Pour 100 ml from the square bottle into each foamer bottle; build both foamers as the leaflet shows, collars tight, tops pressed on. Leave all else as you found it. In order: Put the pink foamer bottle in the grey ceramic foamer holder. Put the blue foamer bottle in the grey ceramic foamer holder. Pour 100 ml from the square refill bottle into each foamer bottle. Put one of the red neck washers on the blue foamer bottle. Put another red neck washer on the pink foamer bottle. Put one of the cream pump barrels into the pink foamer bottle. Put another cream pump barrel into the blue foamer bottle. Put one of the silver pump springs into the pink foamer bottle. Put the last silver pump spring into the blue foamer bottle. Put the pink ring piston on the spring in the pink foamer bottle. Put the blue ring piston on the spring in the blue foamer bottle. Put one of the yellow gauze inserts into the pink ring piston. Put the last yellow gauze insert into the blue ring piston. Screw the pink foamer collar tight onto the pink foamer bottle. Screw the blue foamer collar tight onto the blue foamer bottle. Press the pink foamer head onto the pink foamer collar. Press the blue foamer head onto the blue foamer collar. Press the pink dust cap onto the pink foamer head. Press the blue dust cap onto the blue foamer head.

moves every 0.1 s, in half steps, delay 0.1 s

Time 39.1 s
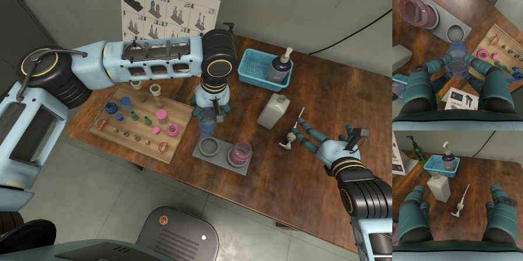C565 R590622307512547587599500486111t519434631i519566631m481566631r481434631e589615185 L512626319499600500401499484018t519517630i519482630m481483631r481517630e437575308

L501540496
hold
hold
hold
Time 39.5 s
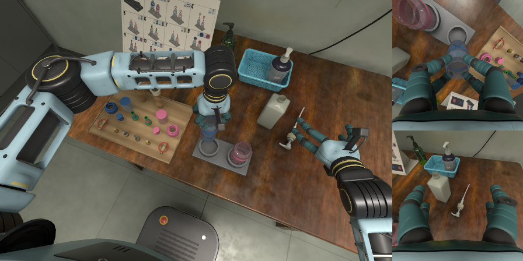C565 R590622307512547587599500486111t519434631i519566631m481566631r481434631e589615184 L513631319500600500401500484018t519517630i519482630m481483631r481517630e437578308

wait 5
L496500499
hold
hold
hold
hold
L498500494t499489496i501520491m501521490r501480491
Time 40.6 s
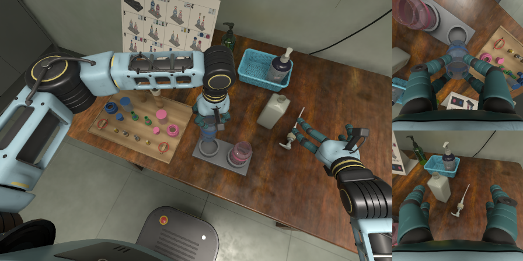C565 R590622307512547587599500486111t519434631i519566631m481566631r481434631e589615185 L513632319500600500401500484018t519517630i519482630m481483631r481517630e437578308

L499502490502500499500i501520491m501521490r501480491
L500504487i501520492m501521491r501480491
L500504485502500499500t499493498i501513496m501514495r501487495
L500506485502500499500i501513496m501514495r501487495
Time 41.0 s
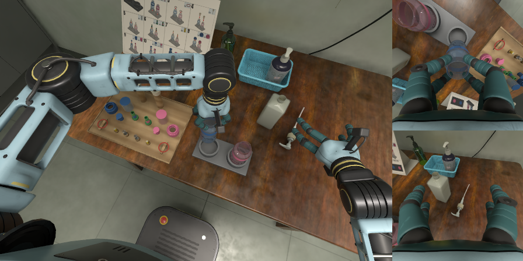C565 R590622307512547587599500486111t519434631i519566631m481566631r481434631e589615185 L513632317500600501401500484019t519517630i519482630m481483630r481518630e437578308

L498506486i501513495m501514494r501487494
L498506486502500499500i501513495m501514495r501486495
L498504486502500501500i501513495m501514494r501486495
L500504485i501513495m501514494r501486495
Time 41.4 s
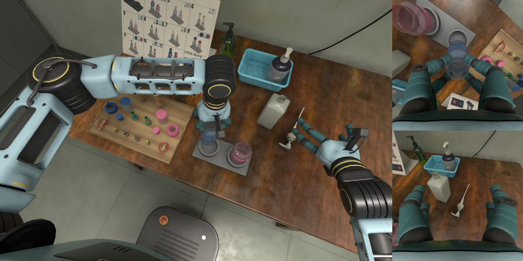C565 R590622307512547587599500486111t519434631i519566631m481566631r481434631e589615185 L513634315500600502401500484019t519518631i519482630m481483631r481518630e437579308

L500504485502500501500i501513495m501514494r501486495
L500506485504500499500i501513495m501514494r501486495
L500506485i501513495m501514495r501486495
L500506485i501513495m501514495r501486495
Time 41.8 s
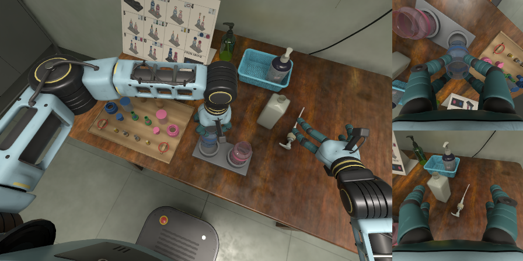C565 R590622307512547587599500486111t519434631i519566631m481566631r481434631e589615185 L514635313500600504401500484019t519518631i519482630m481483630r481518630e437579308

L500504485502500499500i501513495m501514495r501486495
L500504485i501513495m501514495r501486495
L500504485502500501500i501513495m501514495r501486495
L498506488i501513495m501514494r501486495
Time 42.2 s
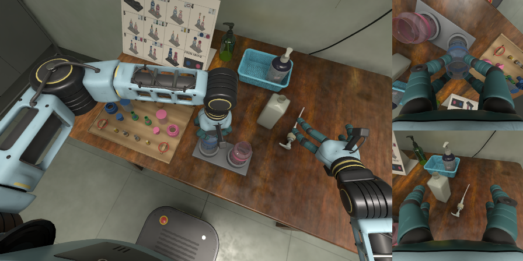C565 R590622307512547587599500486111t519434631i519566631m481566631r481434631e589615185 L514636311500600505401500484019t519518631i519482630m481483630r481518630e438579308

L499510490502500499500i501513495m501514494r501486495
L498510494i501513495m501514495r501486495
L498510494i501513495m501514495r501486495
L497508497i501513495m501514495r501486495
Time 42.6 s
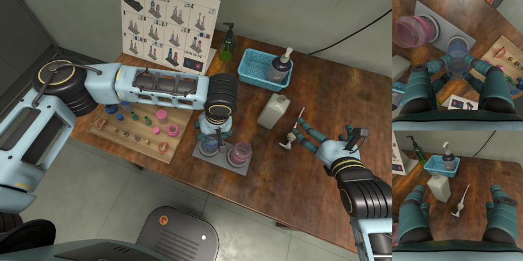C565 R590622307512547587599500486111t519434631i519566631m481566631r481434631e589615185 L514637309500600506401501484019t519518631i519482630m481483630r481518630e438580308

L497508497i501513495m501514495r501486495
L498508499498500501500i501513495m501514495r501486495
L496510501496500499500i501513495m501514495r501486495e502500499
L497512503i501513495m501514495r501486495
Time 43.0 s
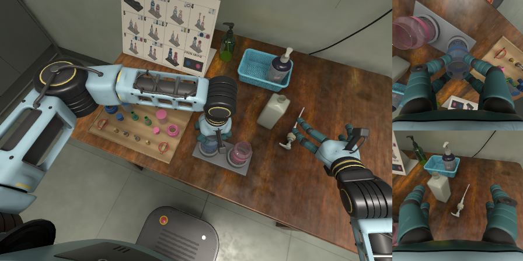C565 R590622307512547587599500486111t519434631i519566631m481566631r481434631e589615185 L514639309500600505401500484019t519518631i519482630m481483630r481518630e438581308

L497514503i501513495m501514495r501486495
L497514503498500499500i501513495m501514495r501486495
L497512503i501513495m501514495r501486495
L497512503498500499500i501513495m501514495r501486495
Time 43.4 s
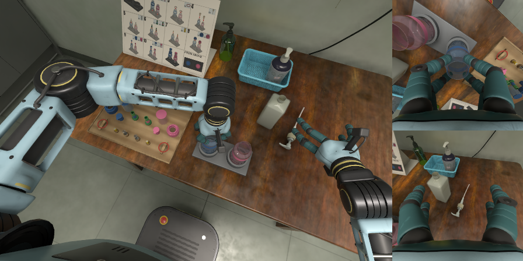C565 R590622307512547587599500486111t519434631i519566631m481566631r481434631e589614184 L514642310500600503401501484019t519518631i519482630m481483630r481518630e438582308

L496512501i501513495m501514495r501486495
L498512501498500499500i501513495m501514495r501486495
L498512501i501513495m501514495r501486495
L498512501i501513495m501514495r501486495
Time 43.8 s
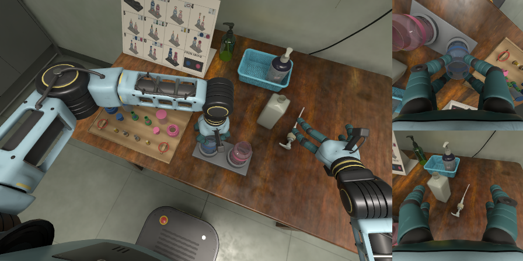C565 R590622307512547587599500486111t519434631i519566631m481566631r481434631e589614184 L514644310500600502401501484019t519518631i519482630m481483630r481518630e437583308

Li501513495m501514495r501486495
Lt499491497i501514494m501515494r501485494
L498498499t499490496i501516493m501517493r501483493
Li501516493m501517493r501483493
Li501516494m501517493r501483494
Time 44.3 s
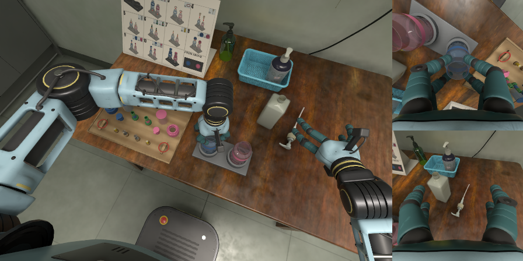C565 R590622307512547587599500486111t519434631i519566631m481566631r481434631e589614184 L514644310500600502401501484019t518518630i519483630m481483630r481518630e437583308

Li501516494m501517493r501483494
Li501516494m501517493r501483494
Lt500490497i501516494m501517493r501483494
R490506503502502499500t500503501i500496502m500496502r500504502 Lt500495498i501508497m501509497r501491497
R479518513504504499500t500507502i500490503m500490503r500510503 Lt499500500i500501500m500499500r500500499
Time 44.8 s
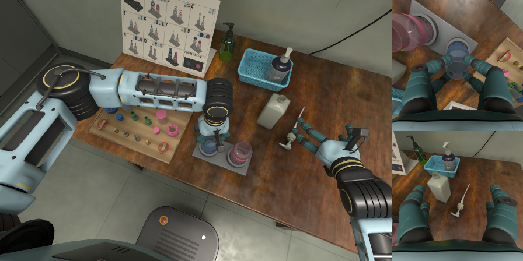C565 R590623307513547587599500486111t519434631i519565631m481565631r481435631e589615184 L514644310501600502401501484019t519518630i519482630m481483630r481518631e437583308

R461534524506508498500t500504501i500495502m500495502r500505502 Lt500502500i500498500m500498500r500502500
R446550535508512498500t500511503i500482504m500482504r500518504 Lt500504500i500496500m500496500r500504500
R433562541511514497500t500499499i500503499m500503499r500497499 Lt500507500i500493500m500493500r500507500
R425570548513516496500t500506501i500491501m500491501r500509501 Lt500508500i500492500m500492500r500508500
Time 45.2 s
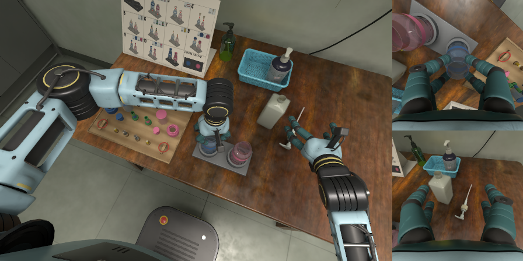C565 R583630312518543588598500480094t519443634i519554635m481553635r481447635e580626190 L514644310501600502401501484028t518523630i519478630m481478631r481522631e437583308

R423570549513516496500t500497497i500507496m500507496r500493496e392578543 Lt500505500i500495500m500495500r500505500
R426566545511516497500t500499498i500504497m500504497r500496497
R436554538510512497500t500498498i500504497m500504497r500496497
R450542528508510498500t500505501i500494501m500494501r500506501 L498500499t500500501i500500501
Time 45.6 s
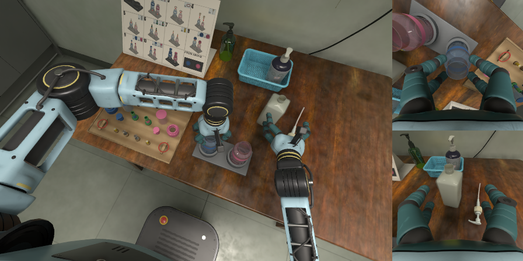C565 R571642320527537589596500471100t519441631i519558632m481558632r481442632e562637197 L514644310501600502401501484038t518527630i519473630m481473631r481527631e437583308

R465526517506506498500t500501500i500500499m500500499r500500499
R481514508t500507501i500491501m500491501r500509501
Rt500498499i500503498m500503498r500497498
Ri500503499m500503499r500497499
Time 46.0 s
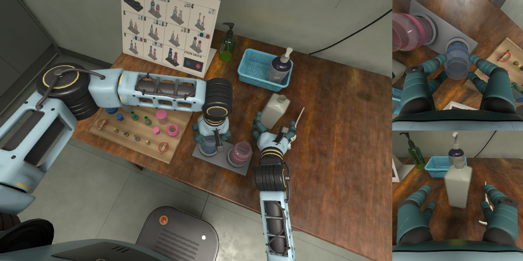C565 R567645323530534589595500468090t519446632i519553632m481553632r481447632e555640198 L514644310501600502401501484038t518528631i519473631m481473631r481527631e437583308

L498486499
R499498498 L498464499
Rt500499500 L493452496500502500500i500499500m500499501
Rm500501500r500499500 L488456493502506499500
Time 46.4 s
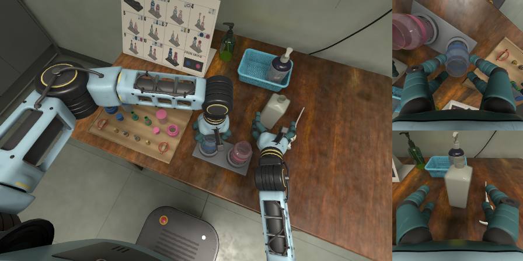C565 R567645323530534589595500468098t519442631i519557631m481557631r481443631e555640198 L514640311501600502401501484038t518528631i519473631m481473631r481527631e437582308

L483472493504516499500t500504500i500496500m500496501r500504501
L483484493507528496500m500496500
L481496491509540495500t500506500i500494500m500494500r500507501
L480504489508546493500r500505500
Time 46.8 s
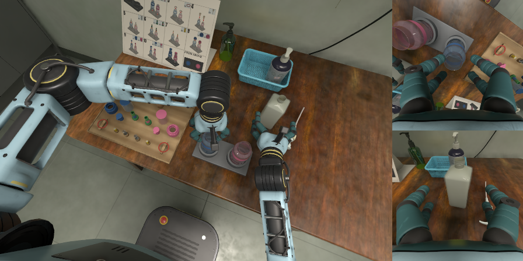C565 R567645323530534589595500468099t519442631i519557631m481558631r481442631e555640198 L511636309503600505400503498046t518532631i519470631m481469632r481531632e433580309

L478510488510546493500t500506500i500493500m500494500r500507500
L476516489510546493500
L474520489511546495500t500506500i500493500m500493500r500506500
L472520490511546495500e458502500
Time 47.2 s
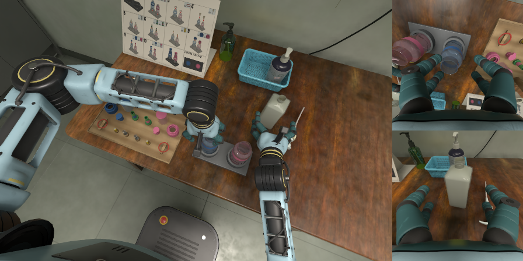C565 R567645323530534589595500468099t519442631i519557631m481558631r481442631e555640198 L507639308509599510404507526058t518538631i519463631m481463632r481537632e426581309

L471520488511546495500t500506500i500493500m500493500r500506500e460500500
L473520487510546493500
L473522487510546493500t500506500i500493500m500494500r500507500
L471524488509548495500m500496500
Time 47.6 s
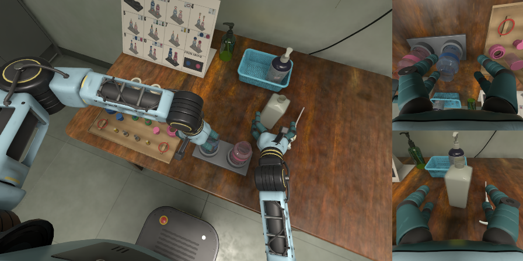C565 R567645323530534589595500468099t519442631i519557631m481558631r481442631e555640198 L503642306517598513415508552071t518544631i519456631m481454631r481543632e418581309

L469526488509548495500t500506500i500494500m500494500r500507500
L469530488510546497500m500497500
L472530490511546497500t500506500i500494500m500497501r500507500
L474522489511546495500m500498500
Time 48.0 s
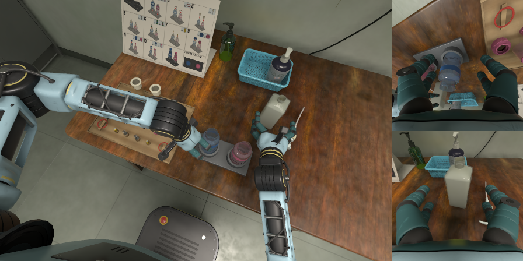C565 R567645323530534589595500468099t519442631i519557631m481558631r481442631e555640198 L499647304524596513433507574083t518550632i519450632m481448631r481550632e410583307

L473520487511546495500t500506499i500493499m500496500r500507499
L473522487510546493500
L476522491510546493500t500506500i500493500m500494501r500506500
L479524492510546493500i500495500m500496500e465498488
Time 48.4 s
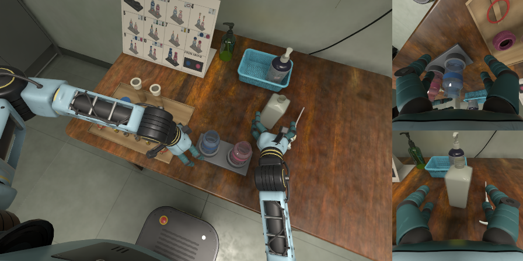C565 R567645323530534589595500468099t519442631i519557631m481558631r481442631e555640198 L494650303531594511456504590096t518557631i519444631m481443631r481557631e403584305

L481528491511540495500t500504500i500496500m500496500r500504500
L483534493507530496500
L485542492503518497500
L490548495502508499500
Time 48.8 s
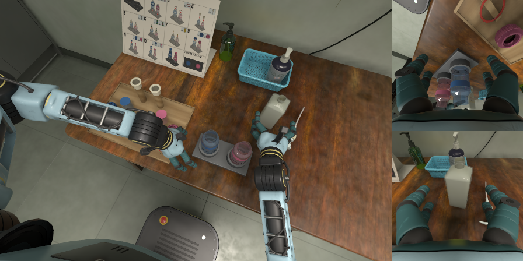C565 R567645323530534589595500468099t519442631i519557631m481558631r481442631e555640198 L492656301536593509475501597104t518560631i519440631m481440631r481560631e398585303

L493544496
L497528497
hold
hold
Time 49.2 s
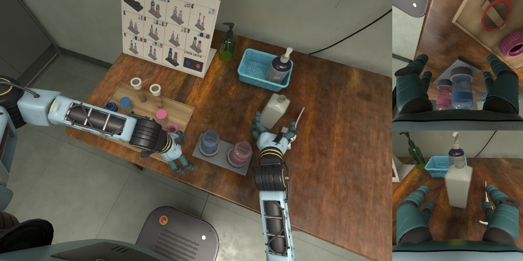C565 R567645323530534589595500468099t519442631i519557631m481558631r481442631e555640198 L491662301536593509476500597104t518560631i519440631m481439631r481560631e399587303

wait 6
R503500497 L502498499
hold
hold
hold
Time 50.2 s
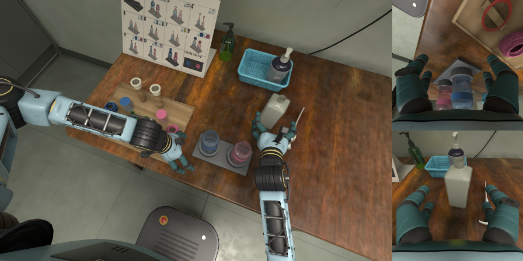C565 R567645323530534589595500468099t519442631i519557631m481558631r481442631e555640198 L491662301536593509476500597104t518560631i519440631m481439631r481560631e399587303

hold
R507506515 L499500498
R514512533502502499500
R521518550502504499500
R525520553t500501500i500499500m500499500r500501500e498498555
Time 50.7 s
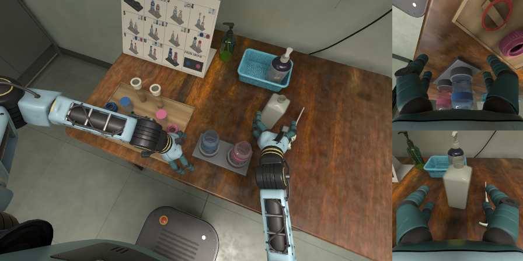C565 R568647326530534589595500468099t519442631i519557631m481558631r481442631e554640203 L491662301536593509476500597104t518560631i519440631m481439631r481560631e399587303

R522518552500504500500t500506501i500492501m500492501r500508501e504494553
R520516546t500504500i500497500m500496500r500504500
R517516543t500508501i500488502m500488502r500512502
R517516541t500502499i500499499m500498499r500502499
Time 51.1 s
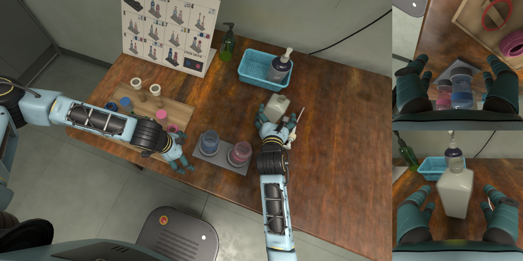C565 R572650335532534588594500466090t519446631i519553632m481553632r481447632e555639211 L491662301536593509476500597104t518560631i519440631m481439631r481560631e399587303

R514514540t500506501i500490501m500490501r500510501
R513512536t500499500i500503499m500503499r500497499
R509508522t500498500
hold
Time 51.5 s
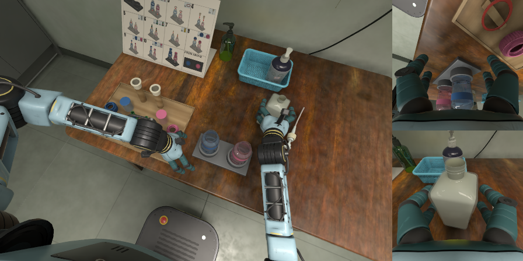C565 R575653342532534588594500466081t519450632i519548632m481548632r481452632e554638217 L491662301536593509476500597104t518560631i519440631m481439631r481560631e399587303

hold
Rt500505500i500496500m500495500r500505500
Rt500511500i500489500m500489500r500511500
Rt500511500
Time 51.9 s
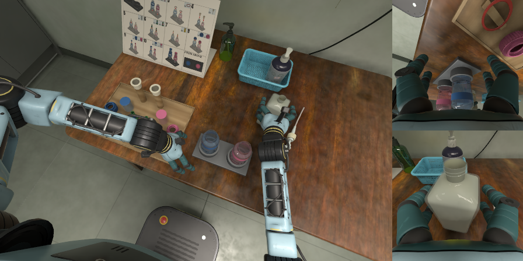C565 R575653343532534588594500466082t519451632i519550632m481549632r481451631e554638218 L491662301536593509476500597104t518560631i519440631m481439631r481560631e399587303

Rt500511500i500489500m500489500r500511500
Rt500510500i500490500m500490500r500498500
Rt500505499i500490499m500491499r500510499
Rt500514498i500474496m500476496r500527496
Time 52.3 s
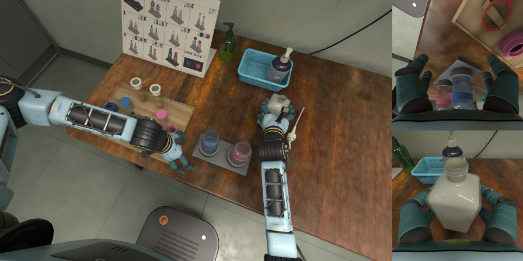C565 R575653343532534588594500466064t519461632i519542632m481540632r481457631e554638218 L491662301536593509476500597104t518560631i519440631m481439631r481560631e399587303

Rt500524494i500460489m500463489r500542489
R499494498t500525494i500459488m500462489
R499474498t500524495
R499450498
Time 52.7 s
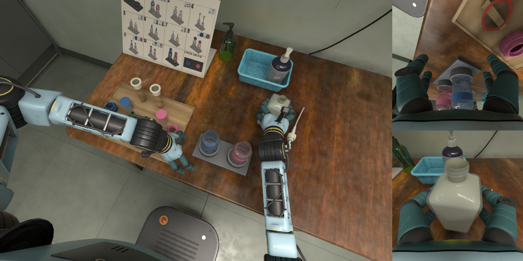C565 R575653343532534588594500466061t519463630i519541631m481539631r481461631e554638218 L491662301536593509476500597104t518560631i519440631m481439631r481560631e399587303

R498420494t500523496e525490505
R495406489498500501500e531488505
R491412476492496500500
R484432461482490501500
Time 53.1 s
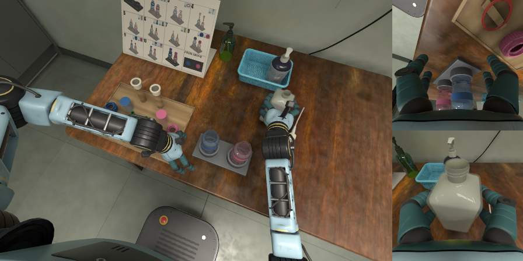C565 R575641342532535588594500466061t519463631i519541631m481539631r481461631e559636218 L491662301536593509476500597104t518560631i519440631m481439631r481560631e399587303

R476460441469484501500
R469478426463480501500
R464488417459478502500e549480477
R462492415457478503500e547478482
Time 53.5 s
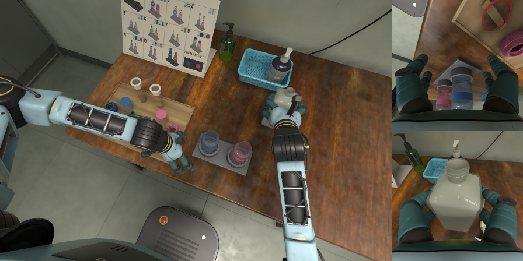C565 R571634332524550583597495475061t519463631i519541631m481538631r481461631e567633214 L491662301536593509476500597104t518560631i519440631m481439631r481560631e399587303

R462494415456478501500
R462496417456476501500
R464496415456476501500
R464494415455478503500
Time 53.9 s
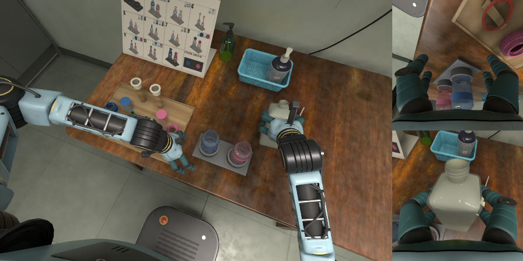C565 R563634316513571569599491492061t519463631i519541631m481538631r481461631e573630212 L491662301536593509476500597104t518560631i519440631m481439631r481560631e399587303

R464494415455478503500
R464494417454478501500
R464496417456478501500
R462496417456478501500e524478518
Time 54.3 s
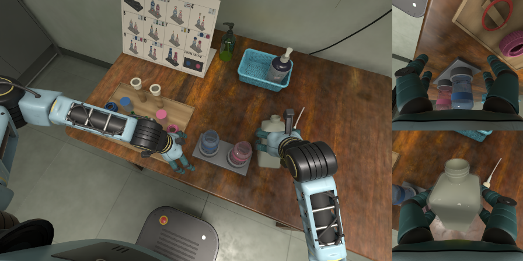C565 R558634303505585553599491505061t519463631i519541631m481538631r481461631e575628213 L491662301536593509476500597104t518560631i519440631m481439631r481560631e399587303

R462496417455478503500e537466518
R462496417454478501500e548454519
R464496417454478501500e546452520
R465498421456480501500e544452516
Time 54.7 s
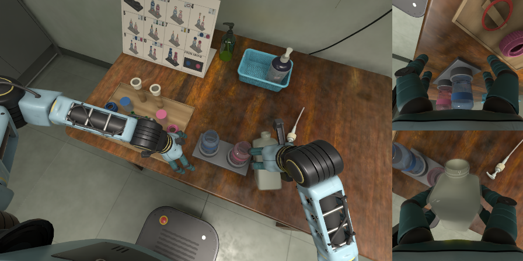C565 R551634289499595531598494520061t519463631i519541631m481538631r481461631e582622215 L491662301536593509476500597104t518560631i519440631m481439631r481560631e399587303

R473512437465484502500e538458507
R483522457475490501500e530466497
R491522476e517480495
hold
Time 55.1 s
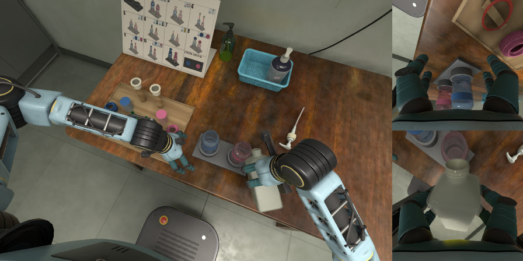C565 R547637278497599513596499529061t519463631i519541631m481538631r481461631e588616215 L491662301536593509476500597104t518560631i519440631m481439631r481560631e399587303

hold
hold
R499498498498500501500
hold
